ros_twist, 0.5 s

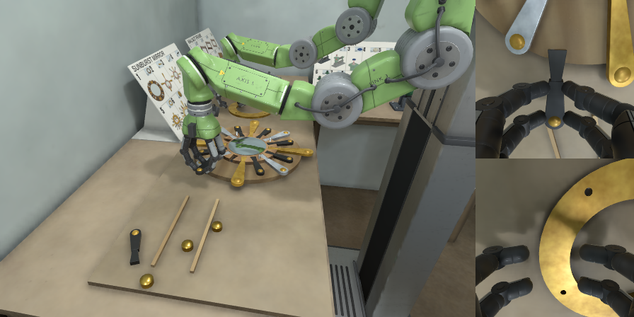R 526 -384 841, -1 0 -100, -95 -31 0, 45, tips 19 -31 131, 18 30 131, -18 31 130, -18 -31 130. L 497 157 887, 0 0 -100, -97 24 0, 11, tips 19 14 145, 18 -13 144, -18 -16 146, -18 17 145. Base. Camera 290 786 1304, 15 -84 -52, -98 -18 0

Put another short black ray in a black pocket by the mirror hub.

right_twist: {linear: {x: 0.000, y: -0.001, z: 0.000}, angular: {x: 0.00, y: 0.00, z: 0.00}}
right_gripper: {position: 0.045}
right_thumb: {thumb_x: 0.000, thumb_y: 0.000, thumb_z: 0.000}
right_index: {index_x: 0.000, index_y: 0.000, index_z: 0.000}
right_middle: {middle_x: 0.000, middle_y: 0.000, middle_z: 0.000}
right_ring: {ring_x: 0.000, ring_y: 0.000, ring_z: 0.000}
left_twist: {linear: {x: -0.070, y: -0.129, z: -0.020}, angular: {x: 0.00, y: 0.00, z: -0.24}}
left_gripper: {position: 0.000}
left_thumb: {thumb_x: 0.000, thumb_y: 0.000, thumb_z: 0.000}
left_index: {index_x: 0.000, index_y: 0.000, index_z: 0.000}
left_middle: {middle_x: 0.000, middle_y: 0.000, middle_z: 0.000}
left_ring: {ring_x: 0.000, ring_y: 0.000, ring_z: 0.000}
cmd_vel: {linear: {x: 0.000, y: 0.000}, angular: {z: 0.000}}
